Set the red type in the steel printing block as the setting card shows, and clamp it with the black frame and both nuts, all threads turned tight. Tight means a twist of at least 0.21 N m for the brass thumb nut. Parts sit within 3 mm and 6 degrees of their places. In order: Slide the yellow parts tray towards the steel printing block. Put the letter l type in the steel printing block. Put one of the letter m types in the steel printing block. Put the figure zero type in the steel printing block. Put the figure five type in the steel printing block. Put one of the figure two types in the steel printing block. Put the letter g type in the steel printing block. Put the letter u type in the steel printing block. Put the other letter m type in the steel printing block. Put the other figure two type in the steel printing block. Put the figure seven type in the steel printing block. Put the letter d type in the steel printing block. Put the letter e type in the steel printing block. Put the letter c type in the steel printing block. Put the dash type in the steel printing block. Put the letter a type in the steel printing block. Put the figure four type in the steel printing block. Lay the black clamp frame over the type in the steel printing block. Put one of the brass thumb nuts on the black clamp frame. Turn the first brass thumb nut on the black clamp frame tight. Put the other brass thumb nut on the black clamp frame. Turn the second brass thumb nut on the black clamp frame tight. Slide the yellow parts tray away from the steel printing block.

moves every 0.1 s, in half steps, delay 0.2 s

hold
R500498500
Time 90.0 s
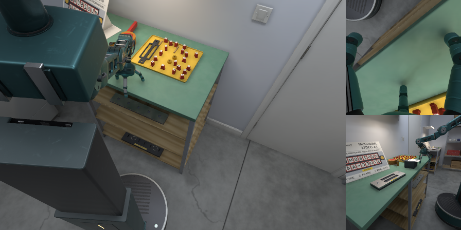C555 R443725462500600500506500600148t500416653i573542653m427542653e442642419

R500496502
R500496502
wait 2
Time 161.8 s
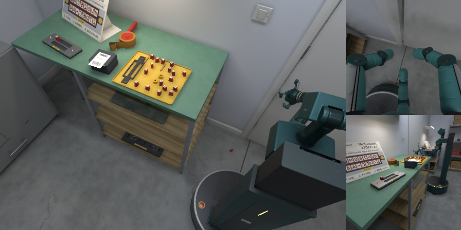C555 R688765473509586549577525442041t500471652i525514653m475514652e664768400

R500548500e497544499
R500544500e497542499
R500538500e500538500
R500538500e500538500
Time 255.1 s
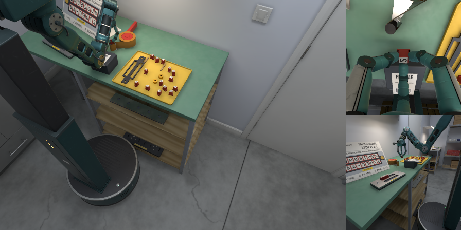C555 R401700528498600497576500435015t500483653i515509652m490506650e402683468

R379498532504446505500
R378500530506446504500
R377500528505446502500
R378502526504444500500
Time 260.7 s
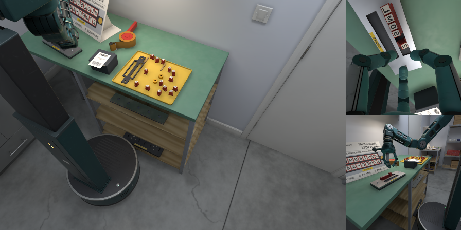C555 R337705542500600500599500515029t500477652i520511652m480511652e372670485

hold
R500500500500500500500
hold
R500500500500504500500
R500500500499520498500
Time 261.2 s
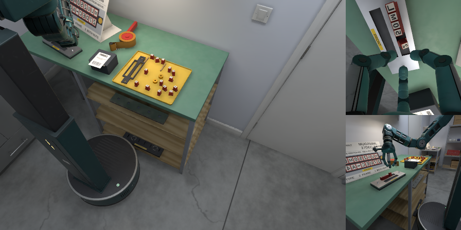C555 R337705542500600500599500517029t500477652i520511652m480511652e372670485

R497502499501540497500
R495502498501558497500
R495502498500566500500
R497502499501558502500
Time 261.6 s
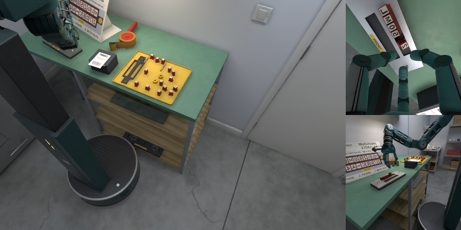C555 R337705542501600500599499488029t500477652i520511652m480511652e372673482

R497502499503544501500
R499500498503524501500
hold
R500500500500500500500
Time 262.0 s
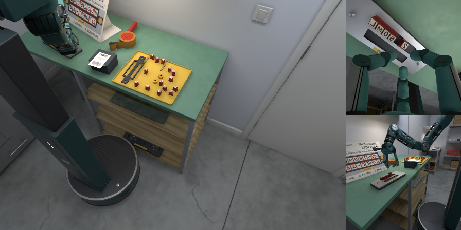C555 R336705541500600500590500456029t500477652i520511652m480511652e371676477

hold
R499500503502496499500t500502500i499499500m501499500
R499502507512478493500t500503499i496498499m504498499
R495504515523458484500t500501500i499499500m501499500
R494506522534438477500t500502499i497498499m503498499
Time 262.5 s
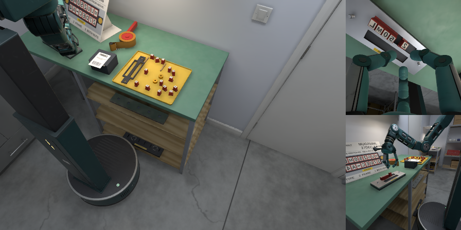C555 R336706542502600504593500463026t500479652i519511652m482511652e371676477

R494506527540426472500t500500501i501500501m499501501
R495506528544420470500
R495506530544418470500
R495506528541418469500
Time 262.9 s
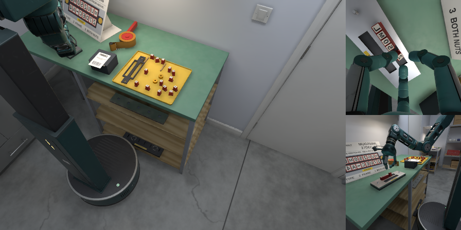C555 R335707548511594532599487505024t500479652i518510652m482510652e369678474

R497504528541418469500
R497504523539418468500
R499502522539418468500
R501500517537418469500
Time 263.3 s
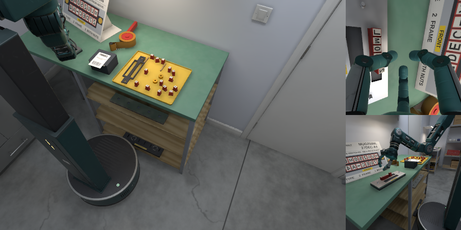C555 R334708555500577564573456552026t500479653i518510653m482511653e371680470

R501500513537416469500
R501500508536416467500
R502498504534418468500
R504496498532418467500
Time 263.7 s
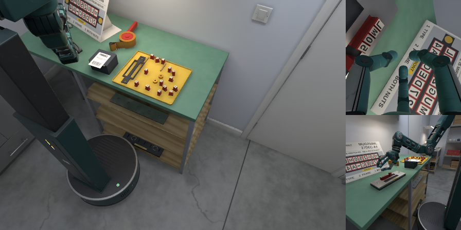C555 R333707559471560575520427566026t500479653i518510653m482511653e374682468

R506496493532416467500
R506494489532416467500
R507494486531416465500
R506494482530416463500
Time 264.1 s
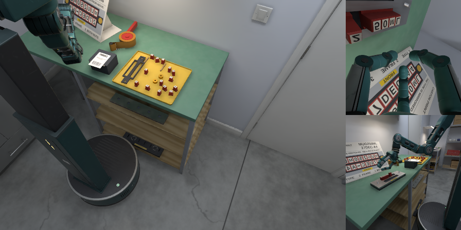C555 R333706558441553560464415540026t500479653i518510653m482511653e378682470

R507494480530416463500
R508494477528414464500
R508496477527414462500
R508496477527416460500
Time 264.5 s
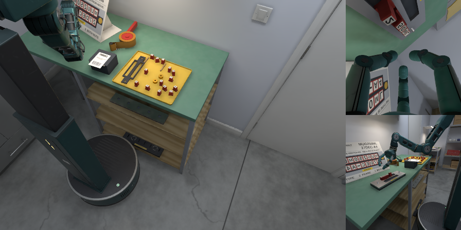C555 R335705553427561529433427486026t500479653i518510653m482511653e378680474

R506496478527416460500
R504498479525416461500
R503498481523414462500
R504500483522416460500
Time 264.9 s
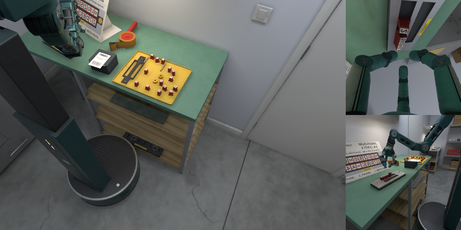C555 R337705547439579499443455432026t500479653i518510653m482511653e376677477

R503504486521420463500
R502514490516440471500
R500520496509462481500
R499514498503482492500
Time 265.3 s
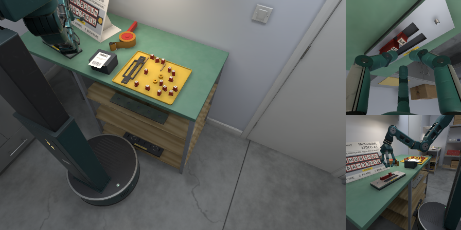C555 R338706544470594484486479403026t500479653i518510653m481511653e371675478

hold
R502500499500500500500
hold
R502504499
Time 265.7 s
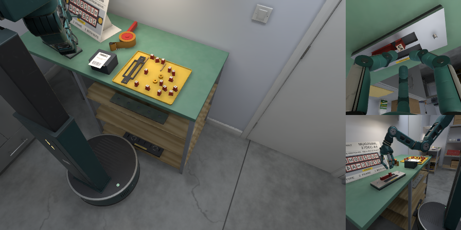C555 R338708543478596483496482402026t500479653i518510653m481511653e371675478

R505522502501500502500
R508540503
R504540500501502502500
R499532498
